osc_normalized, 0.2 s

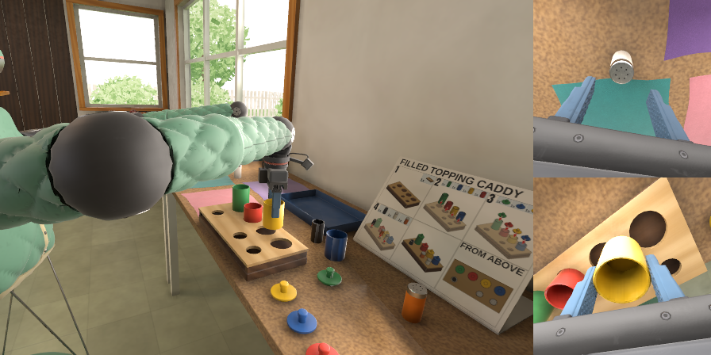R 811 -19 912, 0 -1 -100, 0 -100 1, 57. L 738 699 909, 0 0 -100, 0 -100 0, 65. Base. Camera 676 -787 1235, 14 95 -29, 99 -13 5

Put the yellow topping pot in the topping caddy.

[-0.063, 0.132, -0.022, 0.000, 0.000, 0.000, 0.14, 0.000, 0.000, 0.000, 0.000, 0.000, 0.000, -0.17, 0.000, 0.000, 0.000]
